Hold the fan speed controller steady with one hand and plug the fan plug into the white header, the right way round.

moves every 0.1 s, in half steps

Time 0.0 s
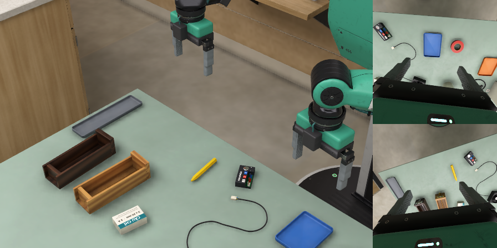C538 R496693553499600500560500420110e502650646 L560706467500600500560500420110e652665459

R502498501500500500493 L502498501500500500491
R507508490500506500500 L497500510498506506500
R514524473500514500486 L491504525495516516488
R519542452500522500500 L488506536493524525500
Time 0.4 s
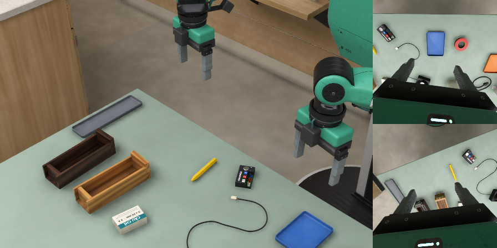C538 R497696549499600500555500416090e502651643 L558707470492600498554502416092e654665458

R526554437500528500487 L486508537494524528491
R530562428500532500500 L485508536494524528500
R530566425500534500488 L484506538492526527492
R530566425499534502500 L484506538493526525500
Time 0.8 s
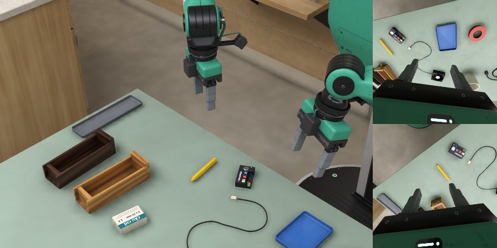C538 R503710533500600500533501406065e503655628 L555709478472596496536506407075e659669457

R532566426499534502487e521528417 L484508541493524525491
R530564425500534500500e527526419 L485506539494524528500
R530562425498534499487 L486504542494526528491
R530566425497536500500 L487504540493524525500
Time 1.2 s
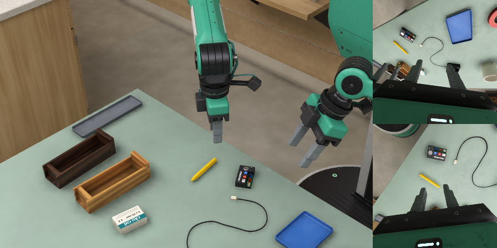C538 R509724516500600501508501400039e508661611 L552710486453588499516507402057e664673456

R530566425499536502489 L486506542493524525491
R528568428499534502500 L484504541494524528500
R527572432499532502500 L486504542494526528492
R519574452497526500500 L486504542493526525500
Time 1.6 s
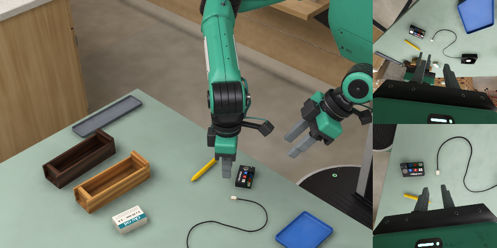C538 R515740500500600501483501401028e517670595 L549712494437578505497504400040e668678455

R510574477498518499500 L487504543493524525500e511520499
R501566498497510500500 L490500533495518519500e511512499
R499554504499506502497
R502534504500504500500 L500498507
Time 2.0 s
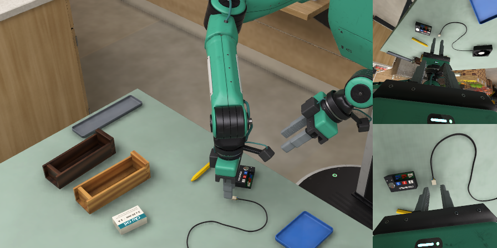C538 R515753499500600500476500403025e519679591 L547712499430571510486500401040e670681455

L500498503
R500500503 L500498503499500502500
hold
hold
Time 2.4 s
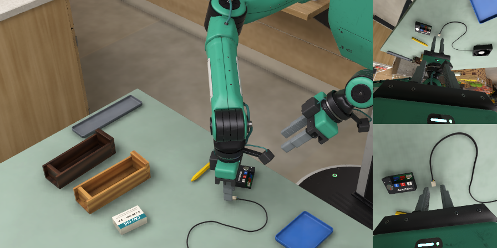C538 R515754499500600500476500403025e519680590 L547712499430570510486500401040e670681455

hold
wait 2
R501496506
L501498506
R501496506
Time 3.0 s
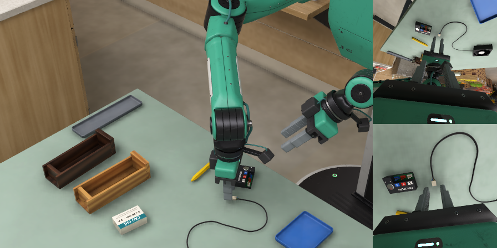C538 R515754499500600500476500403025e519680591 L547712500430570510486500401040e670681455

hold
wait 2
R500500503
R502502501499502502497
R502502501
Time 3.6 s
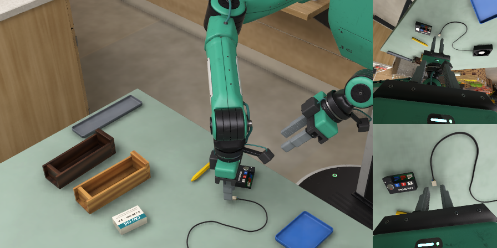C538 R515754499500600500475500403022e519680591 L547712500430570510486500401040e669681455

R502502504500504500500
R502504504
R500506503
R500506503
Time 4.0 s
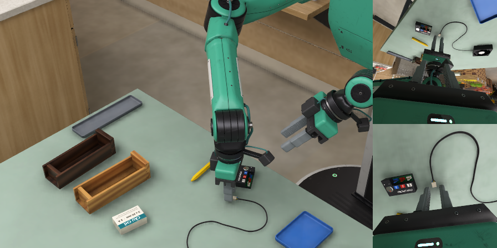C538 R516755499500600500473500404022e519680591 L547712500430570510486500401040e669681455

R500506503
R500506503
R500506503
R502506504
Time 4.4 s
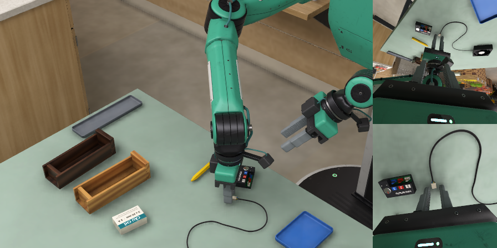C538 R515757499500600500473500404022e519681591 L547712500430570510486500401040e669681455

R502508504
R500498503
hold
hold
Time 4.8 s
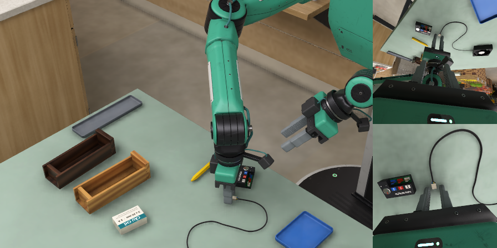C538 R515758499500600500473500404022e519682591 L547712500430570510486500401040e669681455

hold
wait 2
R503498502500500500478
hold
hold
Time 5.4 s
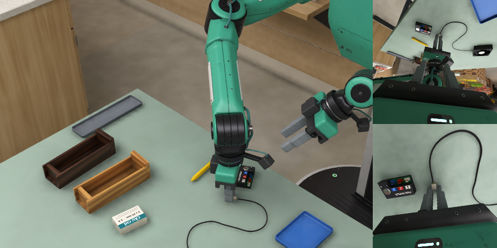C538 R516758499500600500473500404009e519682590 L547712500430570510486500401040e669681455

R500498503
R500496503
R502480504498498496500
R503460502497498488500
R505448504495498481500
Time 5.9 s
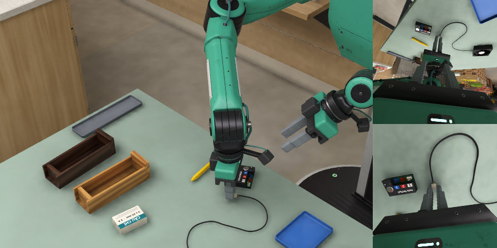C538 R516754499504600499474500403009e518680591 L547712499430570510486500401040e669681455

R506448505494496475500
R508460506495494471500 L489510504
R507474508494494468500 L475524506
R507484508493496467500 L461540508
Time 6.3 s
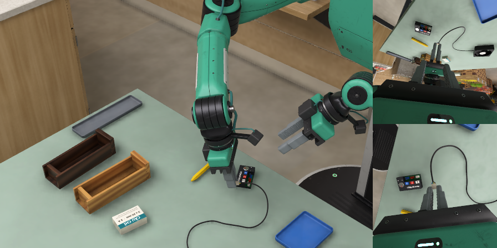C538 R518745500524597495478501402009e516682595 L544715500430570510486500401040e667682455

R505486509493496467500 L450548509
R510488510493494467500 L446552511
R508486509493494467500 L450552509
R507486510494494468500 L457544507
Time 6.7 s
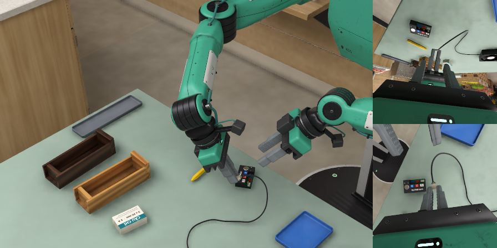C538 R519743501547588492482501402009e515688597 L533726501430571510486500401040e656687456

R507486510494494468500 L464534508
R509486512493494467500 L472528506
R509486512493496467500 L480520507
R505490509497498478500 L489510504
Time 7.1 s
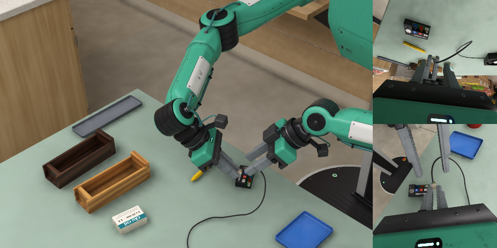C538 R520740503567573490486500401009e515694596 L527733502430570510486500401040e650691458

R504494505499498492500
L502498501
hold
hold
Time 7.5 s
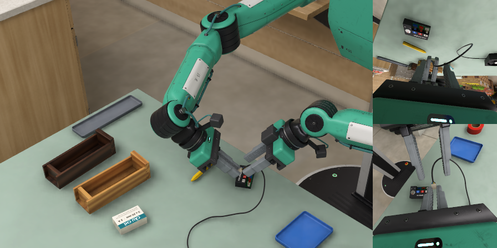C538 R521740503570571491487500401009e516694596 L526733502430570510486500401040e649691458

L494508508498500499485
L487518513498500499479
L486520512
L488514509
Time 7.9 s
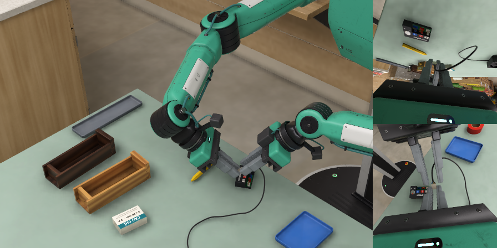C538 R520740503570571491487500401009e516694595 L524736504430571509486500401019e647693459

hold
hold
L500498503
hold
L500498503500498500481
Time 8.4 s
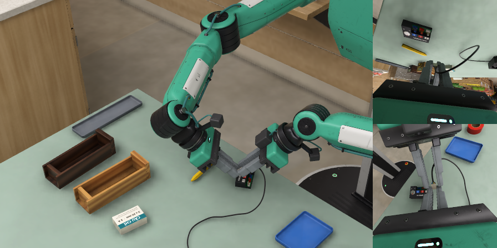C538 R521740503570571491487500401009e516694595 L523737504430571509486500401019e646693459

hold
L500498503
hold
hold
hold
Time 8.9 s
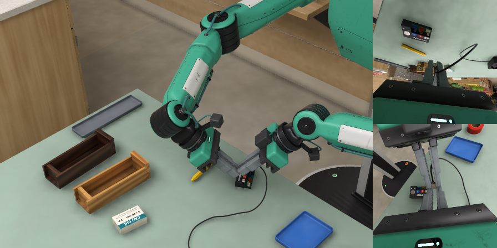C538 R520740503570571491487500401009e516694595 L523737504430571509487500401009e646694459

R503498502500500500515
hold
hold
hold
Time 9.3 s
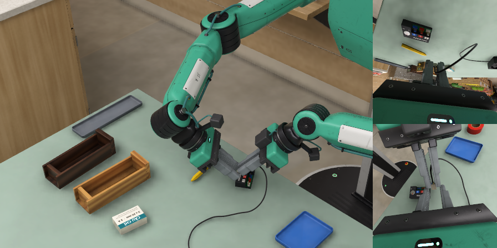C538 R521740503570571491487500401024e516694595 L523737504430571509487500401009e646694459

R496494505498500499512
R485480506
R474472511500502497519 L502498504498502496500
R476478522499506494500 L505500509497504485500
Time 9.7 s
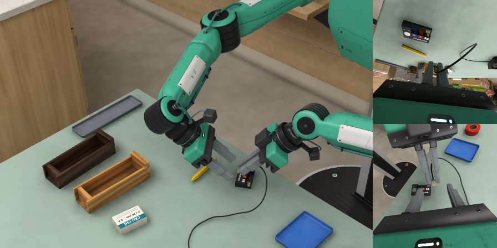C538 R517736504571570489486500401055e516693595 L523738504432573509486499401009e645693459

R480492535499506492515 L507502513495504474500
R490508545499508489500 L507502518493504467500
R501520548497508488515 L508502516493504467500
R507526550497508488500 L509502515494504468500e452466516
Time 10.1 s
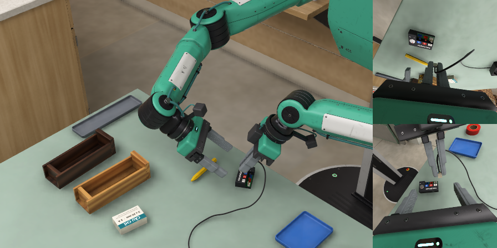C538 R515739513576564484480499402086e509697606 L525739507450586507483498401009e637687461

R507526546499508489505 L512500514494504468500
R510534533497506490500 L512500514493504467500
R511542519499506492500 L512504514493506467500
R512538504499504494500 L510504513494506468500
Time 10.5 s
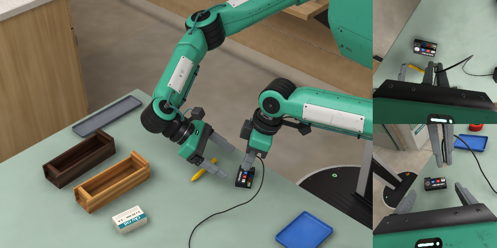C538 R517747518579558480475500403091e506704616 L527739510473596504479498402009e627681466

R510526500500502497500 L511510511494504468500
R507512500 L511518509494504468500
L509526505494504472500
L508528503494504478500
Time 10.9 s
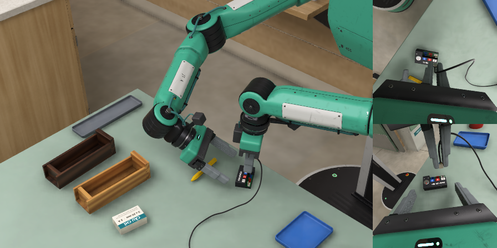C538 R518750518579558479475500403091e507706617 L529744511494600500475499403009e617679471

L506524502497502485500
L504512501499500492500
hold
hold
hold
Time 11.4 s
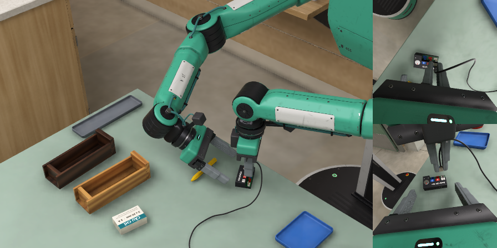C538 R518750518579558479475500403091e507706617 L529747511500600499475499403009e614680473

hold
hold
R503498500 L503498500
hold
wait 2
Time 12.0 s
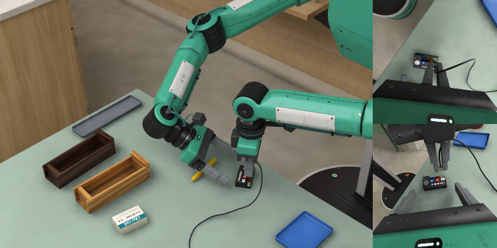C538 R518750518579558479475500403091e507706616 L529747511500600499475499403009e614680473

R513508500498500499493 L503506500500502500500
R525516497498500499488 L502516497
R528520496 L502518497500502500500
R525516497500502500496 L503512500500502500500
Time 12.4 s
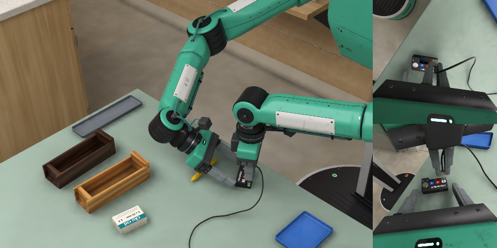C538 R522753517579557479475500403075e507709617 L529750510500600499474499404009e614682473

R521514499 L502504501
R516510499
R510504500
hold
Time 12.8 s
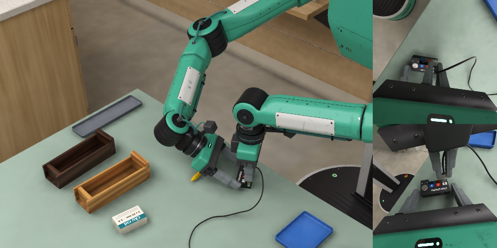C538 R525755516579557478474500403075e508710617 L529750510500600499473499404009e614682473

hold
R502498501500500500460
R502498501500500500460
R502498501500500500460
R502498501500500500490
R503498502500500500490
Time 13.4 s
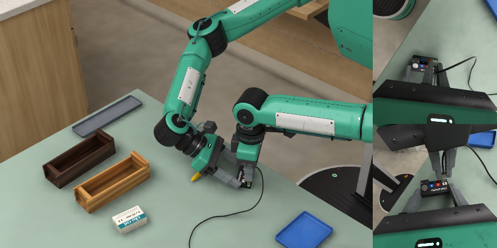C538 R525755516579557478474500403064e508710617 L529750510500600499473499404009e614682473

R503498502500500500490
hold
hold
R502498501
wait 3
L503502502
L503504502
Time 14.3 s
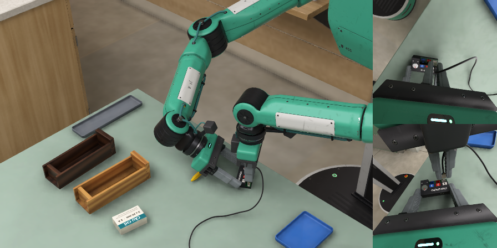C538 R525755516579557478474500403064e508710617 L530751510500600499473499404009e614682473

L502504501
L502504501
L502506501
L502506501
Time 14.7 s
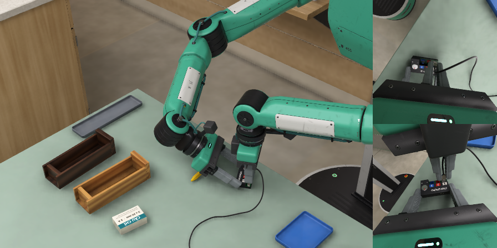C538 R525755516579557478474500403064e508710617 L529752510500600499473499404009e614683473

L502506501
L502508501
L502510501
L502514501
L502516501
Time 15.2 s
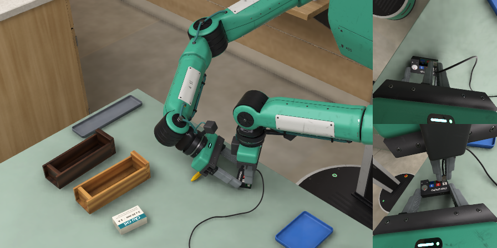C538 R525755516579557478474500403064e508710617 L529753510500600499473499404009e614683473

L502516501
L502518501
L502518501
L502512501
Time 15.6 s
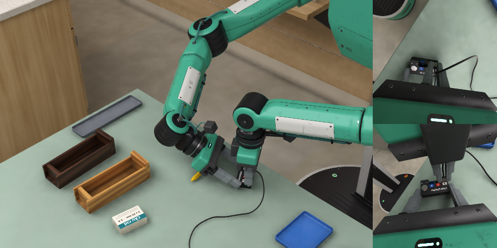C538 R525755516579557478474500403064e508710617 L529754510500600500473499404009e614684473

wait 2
L503504502
L503498502500500500510
L503498502500500500509
hold
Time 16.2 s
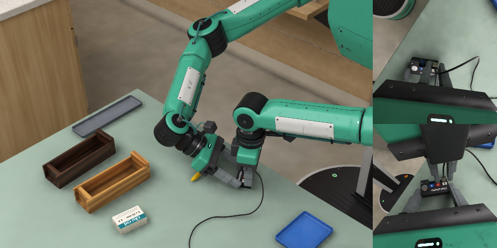C538 R525755516579557479474500403064e508710617 L529754510500600500473500404018e614684473

hold
L500496503
L488486506501500506500
L474470508503500510500
L473448509503500510500
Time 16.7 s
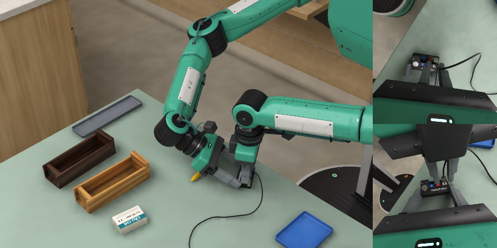C538 R525755516579557479474500403064e508710617 L527751511496600501473500404018e614683474

R502498501500500500523 L478428509501500508500
L489418504501500506500
L498422503
L502434501
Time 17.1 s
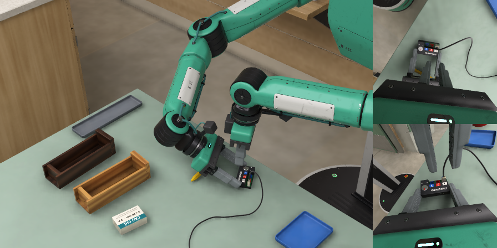C538 R525755516579557479474500403064e508710617 L524735512492600501473499404018e613676474

R500496503 L503448502
R488486506 L502470501
R474474508 L502488501
R461462511
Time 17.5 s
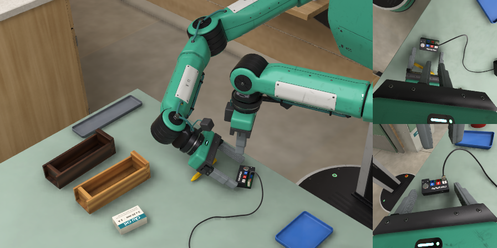C538 R522753517580557479474500403087e507709617 L524728512493600501473499404018e613673474

R455452513
R459444514
R466444512
R473452509
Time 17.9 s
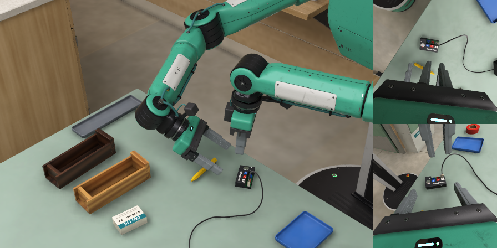C538 R513742519579557478474500403087e506703618 L524728512493600501473499404018e614673474

R480462507e497474490
R489476504 Le498496503
hold
hold
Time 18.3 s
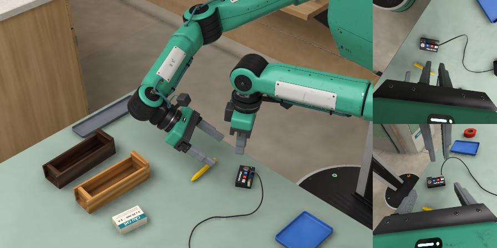C538 R510737520579557478474500403087e505699617 L524728512492600501474499404018e614672474

hold
hold
hold
hold
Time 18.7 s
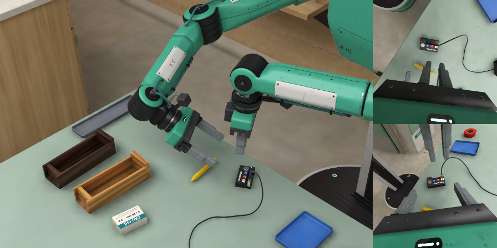C538 R510737520580557479474500403087e505699617 L524728512493600501473499404018e614672474

R503498502
hold
hold
hold
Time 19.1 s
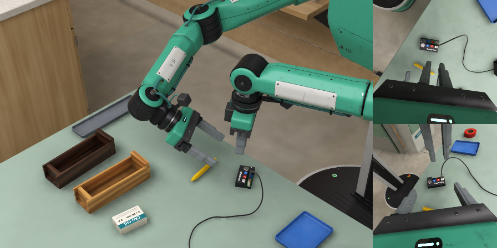C538 R510737520580557479474500403087e505699618 L524728512493600501473499404018e614672474

done
